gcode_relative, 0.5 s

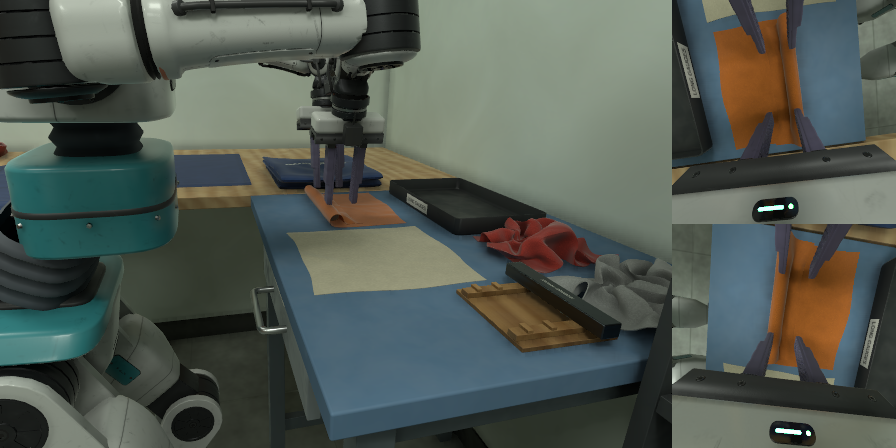R 443 95 866, 1 21 -98, 100 -5 0, 40. L 455 224 866, -2 -21 -98, -100 6 0, 39. Base. Camera 163 -715 1087, 30 90 -31, 95 -31 3

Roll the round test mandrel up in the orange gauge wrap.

T1 G91 G1 X5.5 Y-0.4 Z0.7 A0.0 B0.0 C0.0 S44.5
T2 G91 G1 X2.8 Y-0.3 Z0.8 A0.0 B0.0 C0.0 S44.5
